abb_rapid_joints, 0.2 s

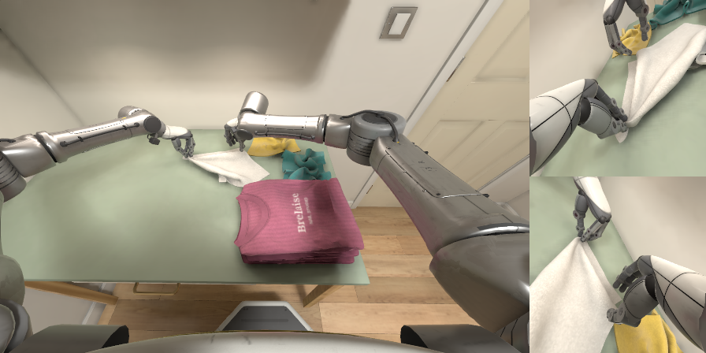R joints 79 21 -79 75 62 -48 35, 739 119 827, 0 0 -100, 71 70 0, 42, tips 14 22 134, 25 79 135, 7 80 135, -11 80 131. L joints 61 64 -69 87 93 -42 -15, 729 327 795, 0 0 -100, -70 71 0, 0, tips 17 -39 135, 26 -54 136, 9 -55 137, -11 -52 132. Torso joints 632. Base. Head 0 49. Camera 135 2 1328, 66 0 -76, 0 -100 0
T_ROB_R: MoveAbsJ [79.0,20.7,-79.2,75.5,62.2,-48.2,34.6], vmax, fine, tool0;
T_ROB_R: g_MoveTo 41.9;
T_ROB_R: Set_thumb [13.8,21.6,133.8];
T_ROB_R: Set_index [24.5,79.4,135.1];
T_ROB_R: Set_middle [6.6,79.9,135.2];
T_ROB_R: Set_ring [-11.3,80.4,131.5];
T_ROB_L: MoveAbsJ [60.8,63.9,-68.7,87.1,93.5,-41.5,-15.2], vmax, fine, tool0;
T_ROB_L: g_MoveTo 0.0;
T_ROB_L: Set_thumb [16.6,-39.3,135.3];
T_ROB_L: Set_index [26.4,-54.1,135.8];
T_ROB_L: Set_middle [9.2,-55.1,136.8];
T_ROB_L: Set_ring [-11.3,-51.6,131.6];
Set_torso [632.0];
Set_base [0.0,0.0,0.0];
Set_head [0.0,48.8];

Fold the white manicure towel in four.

T_ROB_R: MoveAbsJ [79.0,21.1,-79.1,76.0,62.1,-48.3,34.8], vmax, fine, tool0;
T_ROB_R: g_MoveTo 41.4;
T_ROB_R: Set_thumb [13.3,21.7,133.7];
T_ROB_R: Set_index [24.6,79.4,135.1];
T_ROB_R: Set_middle [6.6,79.6,135.2];
T_ROB_R: Set_ring [-11.3,80.8,131.5];
T_ROB_L: MoveAbsJ [60.8,64.0,-68.8,87.5,93.2,-41.4,-14.8], vmax, fine, tool0;
T_ROB_L: Set_thumb [21.6,-79.2,116.1];
T_ROB_L: Set_index [18.9,-32.2,124.8];
T_ROB_L: Set_middle [5.3,-41.7,129.4];
T_ROB_L: Set_ring [-11.3,-52.3,131.5];
Set_base [0.0,1.0,0.0];
Set_head [-0.2,48.8];
